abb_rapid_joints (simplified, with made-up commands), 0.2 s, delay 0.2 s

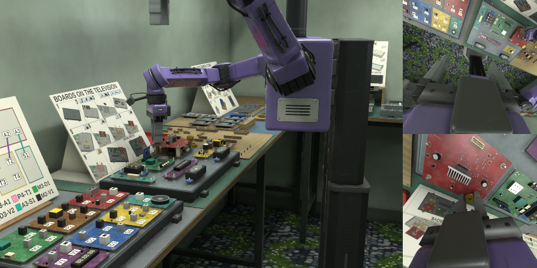R joints 69 43 105 102 -67 -115 -112, 497 -159 893, 0 0 -100, -46 89 0, 21. L joints 153 41 65 93 10 -139 102, 408 195 1287, 0 0 -100, 0 -100 0, 94. Torso joints 749. Base. Camera 133 1513 1275, 12 -97 -21, -99 -13 1
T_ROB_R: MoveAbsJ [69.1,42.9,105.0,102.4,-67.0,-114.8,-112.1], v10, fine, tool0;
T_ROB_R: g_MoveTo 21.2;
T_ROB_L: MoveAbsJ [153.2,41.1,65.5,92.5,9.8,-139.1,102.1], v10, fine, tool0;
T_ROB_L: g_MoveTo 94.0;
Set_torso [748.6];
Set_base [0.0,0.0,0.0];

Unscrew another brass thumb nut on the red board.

T_ROB_R: MoveAbsJ [65.7,42.2,108.9,102.6,-67.7,-117.7,-149.2], v80, fine, tool0;
T_ROB_R: g_MoveTo 0.0;
T_ROB_L: MoveAbsJ [153.3,41.2,65.5,92.7,9.7,-139.0,102.2], v10, fine, tool0;
Set_base [-0.1,0.0,0.0];
